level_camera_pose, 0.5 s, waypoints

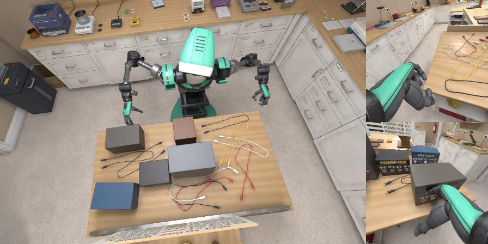R -373 1004 506, 42 88 -23, -47 -1 -88, 96, tips 15 -12 123, 18 103 125, 4 112 124, -13 107 122, -28 104 102. L 470 1014 613, -36 88 -32, -67 0 75, 14, tips 18 -26 107, 17 -67 108, 7 -43 74, -10 -41 66, -22 -39 59. Base. Camera 1110, -5 90 43, 100 5 0
R407751376542588477453499412096t500500500i500500500m500500500r500500500l500500500 L618754403464588468433500575014t500500500i500500500m500500500r500500500l500500500 B500500500

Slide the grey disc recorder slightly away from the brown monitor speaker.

R405751375542588476453499412096i506519491m500502500 L617753403464588468433500575014m500501500 B500410500
